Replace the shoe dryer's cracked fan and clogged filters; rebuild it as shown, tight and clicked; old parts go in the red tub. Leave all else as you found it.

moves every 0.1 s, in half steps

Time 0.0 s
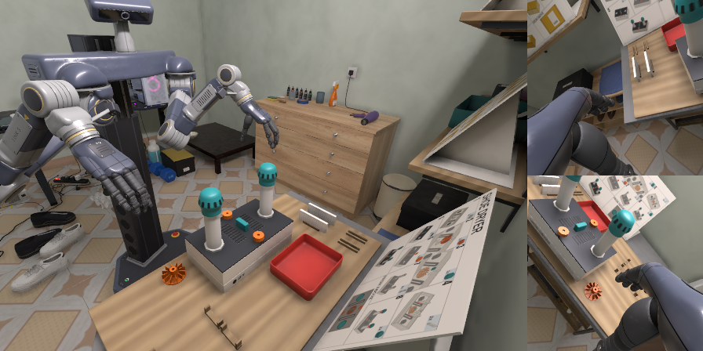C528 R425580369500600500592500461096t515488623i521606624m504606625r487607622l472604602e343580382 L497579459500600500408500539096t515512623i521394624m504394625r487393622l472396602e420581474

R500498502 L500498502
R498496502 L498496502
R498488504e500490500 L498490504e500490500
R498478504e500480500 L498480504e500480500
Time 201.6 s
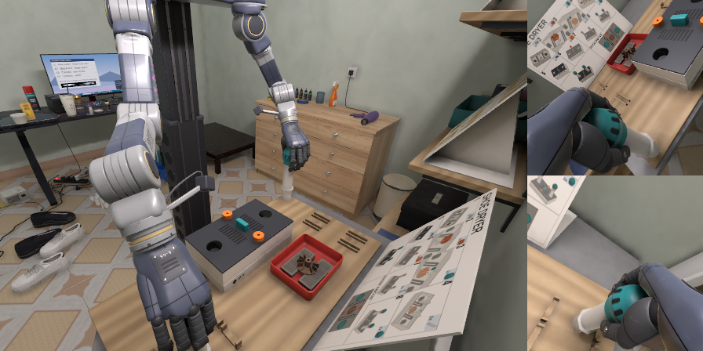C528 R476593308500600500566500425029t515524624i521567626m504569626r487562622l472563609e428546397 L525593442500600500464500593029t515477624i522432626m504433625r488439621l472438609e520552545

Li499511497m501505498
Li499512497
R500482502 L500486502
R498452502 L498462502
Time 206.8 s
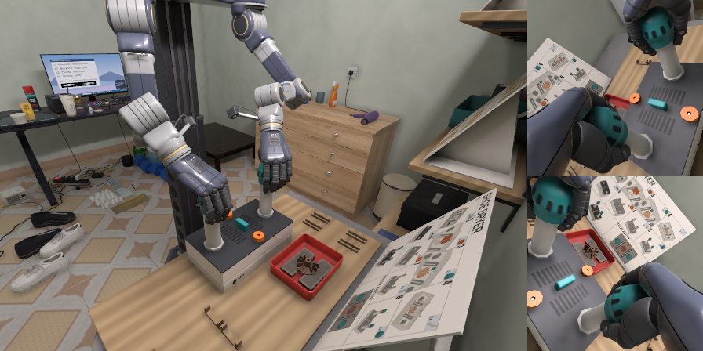C528 R473584364503600499595497467028t515524624i522566626m504568626r488561622l472562609e416564434 L504585396498600495484504599028t516476624i521432626m504434625r488439621l472438609e531545497

R500508502 L498508502
R500522504t503520494i498487496 L498520502
R500532506 L496530504
R500542506 L496540504
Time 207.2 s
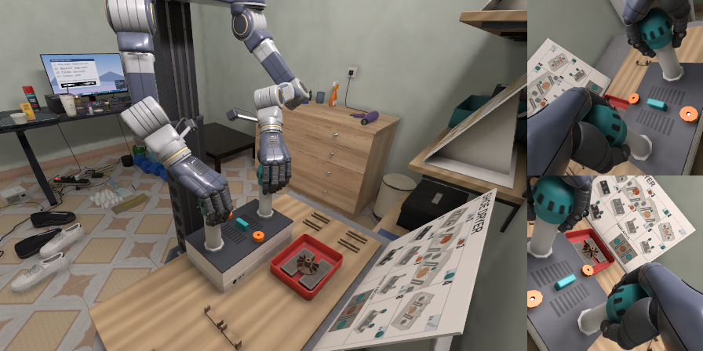C528 R474586364504600498594496467028t515524624i521566625m504567625r488561622l472562609e416564435 L504586396498600494484506599028t516476624i521432626m504434625r488439621l472438609e531545497

R500546504t502521495i500488497m500493498 L498544502
R498540502 L496542502t502478494i499514496m500506498
hold
hold
hold
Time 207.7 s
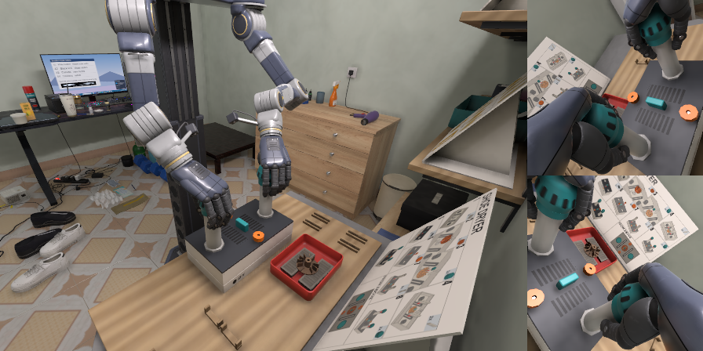C528 R474588365504600497594496467027t516525624i521565625m503568625r488561622l472562609e415564435 L504588396498600493484506599028t514476624i521433625m503434624r488439621l472438609e530546497

R498516502 L498516502
R498504502 L498504502
R498498502 L498498502
R498494502 L498492504e506492498
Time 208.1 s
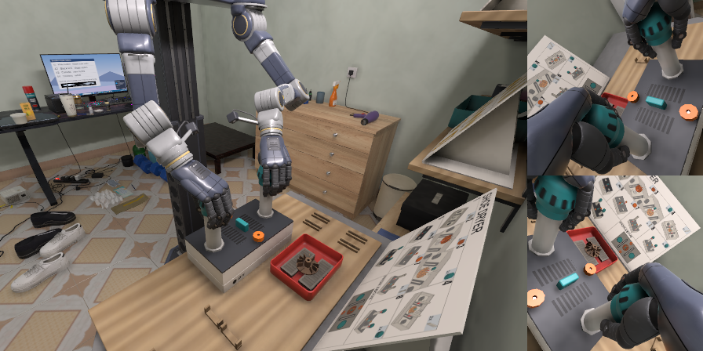C528 R474588365502600499595497467027t516525624i521565625m503568625r488561622l472562609e415564435 L504587395497600495484504599028t514477624i521433626m503434625r488439621l472438609e530546497

R498494502
hold
hold
R498498502t500510498i500494499m500496499 L496498502t501488497i500507498m501503499
R498500502t500499500i500499500m500499500 L496500502t500501500i500501500m500501500
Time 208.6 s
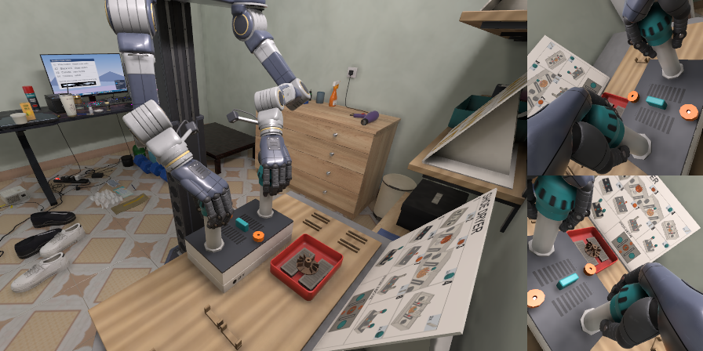C528 R474588365503600499595497468028t516524624i521566626m503569626r488561622l472562609e415564435 L504587396498600495484504599029t514477624i521432626m504434625r488439621l472438609e531545497

Rt500498500i500501500m500501500r500502500l500502500 Lt500501500i500498500m500499500r500498500l500498500
Rt500498500i500503500m500503500r500503500l500503500 Lt500502500i500497500m500497500r500497500l500497500
Rt500497500i500504500m500504500r500505500l500505500 Lt500503500i500496500m500496500r500495500l500495500
Rt500493500i500509500m500507500r500512500l500512500 Lt501507500i500492500m500491500r500488500l500488500
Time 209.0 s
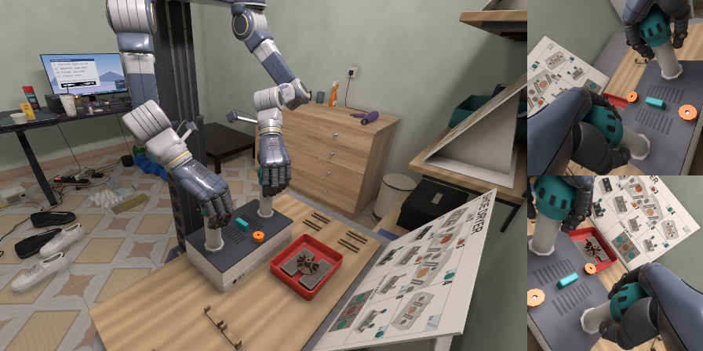C528 R474588364503600499595497467036t516521624i521570626m503572626r487565622l472567609e415564435 L504587395497600495484504599037t514480624i521428626m503430625r488435621l472433609e531545497

Rt500486500i500516500m500514500r500521500l499521501 Lt501513500i500486500m500485500r500484501l499479500
Rt499480500i500521499m501520499r500520501l500521500 Lt501519500i500480500m500479500r500479501l500479500
R500500504t499476499i500524499m501524499r500525500l500523494 Lt500523500i500477500m501476500r500474500l499476495
Rt500479498i499518499m500521499r500521499l502515494 Lt500520498i500482499m501478500r500477499l501482493
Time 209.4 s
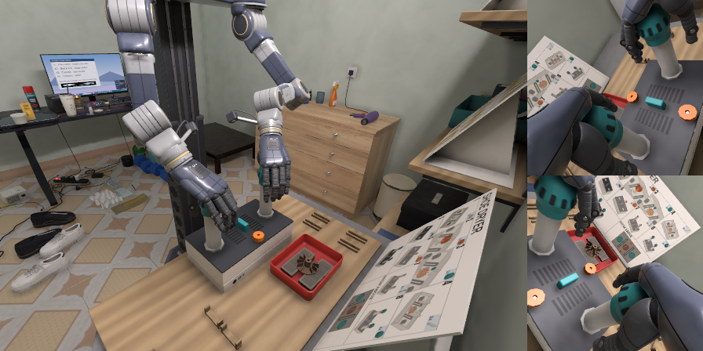C528 R474588365502600499595497467087t515496624i522598626m504598626r487595623l472595607e415564435 L504587395497600495484504599087t515504625i521401626m504403626r488406623l471404607e531545497

Li500489497r500485499l501490495
R500496502t500495499i500505499m500505500r500508499l500507496 L500496504r500491499l501495497
R500474502 L500472504
R500446502 L500446502l500498499
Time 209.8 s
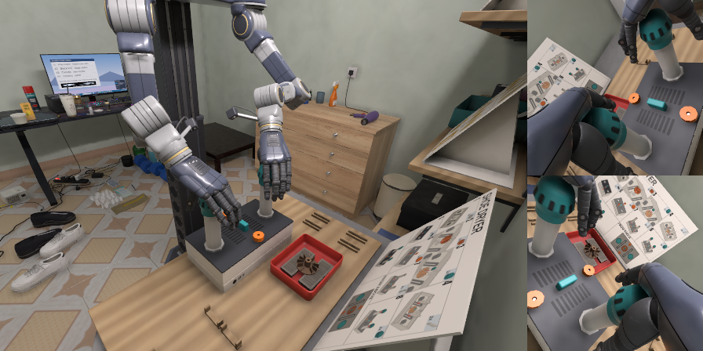C528 R474586365502600499595497468096t515488623i521605624m504606625r487606621l473602604e416564434 L504585396498600495484504599096t515512623i521398626m504394626r488394621l472396603e531545497

R500422502 L500424502
R500410502 L500410502e524466474
R500404502 L498404502e526460470
R494408500500502500500 L502408506e522462474
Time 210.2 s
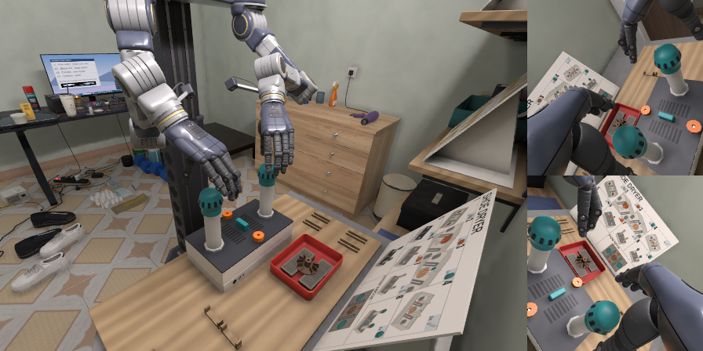C528 R474565364503600499594497467096t515488623i521606624m504606625r487606621l473601604e418562425 L504564396498600495484505599096t515512623i521399626m504393626r488393621l472395602e536538492

R473424488498508500500 L512424529500492498500e518476495
R448446476498516498500 L524446556498484494500e516494521
R428468466496522496500 L534468575499478492500e514512545
R421484462496524494500 L539486585499474492500e508522557
